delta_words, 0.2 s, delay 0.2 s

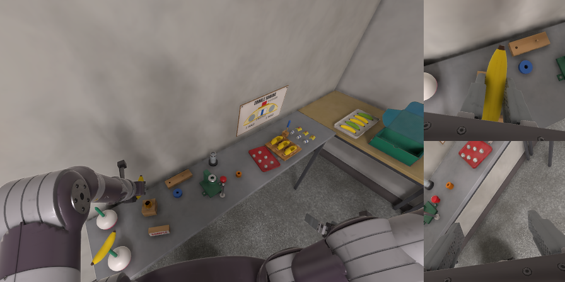R 395 674 263, -10 69 72, 95 29 -14, 94. L -295 661 393, -4 85 53, 100 -1 9, 27. Base. Camera 889, 0 70 71, 100 0 0

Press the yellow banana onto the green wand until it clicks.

R right 0 tipaway 0 L left 62 up 1 near 24 cw 9 close 27 B500500500
